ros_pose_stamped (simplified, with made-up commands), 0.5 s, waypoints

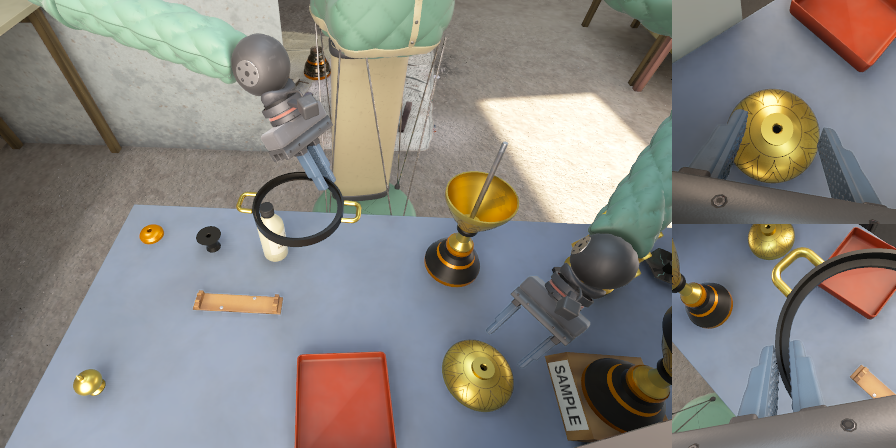R 672 -240 332, 41 40 -82, 70 -71 0, 11. L 932 62 139, 28 -57 -77, -89 -45 0, 62. Base. Camera 1137 -276 792, -62 7 -78, 12 99 0
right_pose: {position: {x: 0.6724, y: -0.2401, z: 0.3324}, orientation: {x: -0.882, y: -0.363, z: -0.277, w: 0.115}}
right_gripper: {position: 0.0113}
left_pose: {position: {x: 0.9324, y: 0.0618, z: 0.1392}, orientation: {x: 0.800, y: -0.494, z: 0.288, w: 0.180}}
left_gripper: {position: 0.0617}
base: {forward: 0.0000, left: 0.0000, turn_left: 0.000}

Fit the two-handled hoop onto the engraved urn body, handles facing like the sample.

right_pose: {position: {x: 0.6522, y: -0.1047, z: 0.4016}, orientation: {x: -0.748, y: -0.592, z: -0.236, w: 0.184}}
right_gripper: {position: 0.0000}
left_pose: {position: {x: 0.9325, y: 0.0616, z: 0.1394}, orientation: {x: 0.800, y: -0.494, z: 0.289, w: 0.180}}
base: {forward: 0.0001, left: -0.0001, turn_left: 0.000}
